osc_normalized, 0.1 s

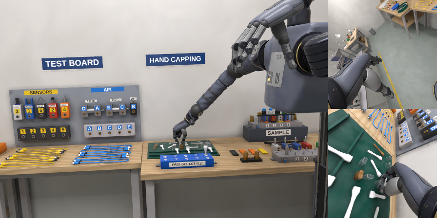R 402 -689 23, -5 -24 -97, 97 -23 1, 2, tips 15 34 124, 16 59 125, 6 43 75, -10 40 66, -22 39 60. L 291 365 485, 0 0 -100, -100 0 0, 96, tips 15 12 123, 21 -106 124, 4 -106 125, -13 -107 122, -28 -104 102. Base. Camera 519 995 505, -2 -99 -17, -100 2 -4

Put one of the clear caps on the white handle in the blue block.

[0.000, 0.000, 0.000, 0.000, 0.000, 0.000, 1.00, 0.000, 0.006, -0.005, 0.000, 0.000, 0.000, 0.000, 0.000, 0.000, 0.000, 0.000, -0.006, 0.003, 0.000, -0.007, 0.000, 0.000, 0.000, 0.000, 0.000, 0.000, -1.00, 0.000, 0.000, 0.000, 0.000, 0.000, 0.000, 0.000, 0.000, 0.000, 0.000, 0.000, 0.000, 0.000, 0.000, 0.000, 0.000, 0.000, 0.000]
